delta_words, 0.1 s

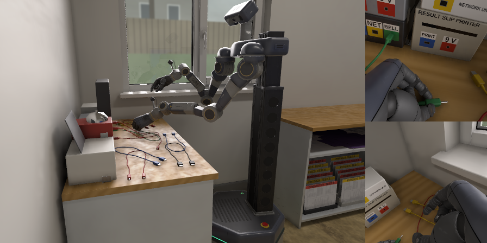R -183 182 1630, -49 68 -54, -74 0 67, 19, tips 15 23 125, 15 71 125, 6 43 74, -10 40 66, -21 39 59. L -293 400 1516, -47 68 56, 78 1 63, 0, tips 13 -36 124, 16 -57 125, 6 -44 67, -10 -40 59, -21 -40 54. Base. Camera 1175, 0 23 97, 100 0 0

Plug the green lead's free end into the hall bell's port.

Rt500499500i500500500m500500500r500500500l500500500 L up 9 near 1 ccw 1t504478491i504521491m500500498r500499499l500500499 B500500500
